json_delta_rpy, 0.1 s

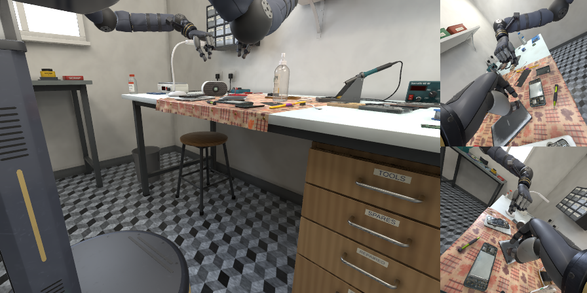R 589 -96 948, 0 34 -94, 18 92 34, 1, tips 15 35 124, 16 58 125, 6 44 74, -10 40 66, -21 39 60. L 590 86 949, 0 -31 -95, -17 94 -30, 1, tips 15 -35 125, 16 -58 126, 6 -44 74, -10 -40 66, -22 -39 59. Base. Camera -174 -613 856, 74 61 -29, 63 -77 0

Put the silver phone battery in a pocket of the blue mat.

{"right": {"position": {"x": -0.2, "y": 0.4, "z": 0.3}, "grip": 0.02}, "base": {"forward": 0.0, "left": 0.0, "turn_left": -1.3}}
